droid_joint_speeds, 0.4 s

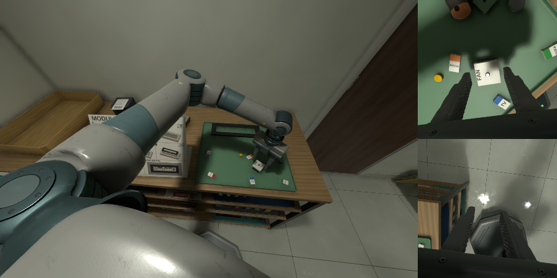R joints 108 89 -101 125 -86 95 -74, 405 -498 240, 0 1 -100, -94 -35 -1, 44. L joints 83 12 -103 95 -98 76 67, 560 -25 60, 0 0 -100, -30 -95 0, 58. Torso joints 767. Base. Head 27 50. Camera 124 32 668, 57 29 -77, 45 -89 0

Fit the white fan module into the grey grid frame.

[0.00, 0.00, 0.00, 0.00, 0.00, 0.00, 0.00, 0.65, -0.06, -0.02, -0.03, -0.05, -0.05, -0.04, 0.03, 0.55, 0.000, 0.000, 0.000, 0.000, 0.00, 0.00]
